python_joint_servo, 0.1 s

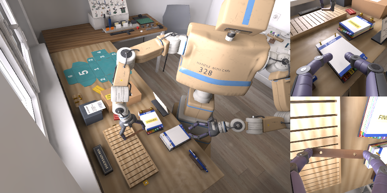R joints 90 47 -103 67 -72 22 -18, 435 -368 82, -6 31 -95, -64 72 27, 100, tips 0 -60 146, 0 56 147. L joints 48 26 -72 103 -36 -11 141, 345 -64 104, 10 -86 -50, -99 -11 0, 23, tips 0 20 146, 0 -20 147. Torso joints 426. Base. Camera 926 -235 914, -68 -13 -72, -25 96 7
right.servo_j([1.576, 0.824, -1.797, 1.176, -1.258, 0.385, -0.322])
right.gripper.move(0.100)
right.move_thumb(0.000, -0.060, 0.146)
right.move_index(0.000, 0.056, 0.147)
left.servo_j([0.835, 0.448, -1.248, 1.801, -0.629, -0.196, 2.461])
left.gripper.move(0.023)
left.move_thumb(0.000, 0.020, 0.146)
left.move_index(0.000, -0.020, 0.147)
torso.move(0.426)
base.move(0.000, 0.000, 0.000)

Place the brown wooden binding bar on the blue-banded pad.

right.servo_j([1.637, 0.696, -1.920, 1.174, -1.254, 0.459, 0.124])
right.gripper.move(0.085)
right.move_thumb(0.000, -0.051, 0.147)
right.move_index(0.000, 0.043, 0.148)
left.servo_j([0.838, 0.448, -1.248, 1.802, -0.630, -0.197, 2.465])
left.move_index(0.000, -0.020, 0.146)
torso.move(0.425)
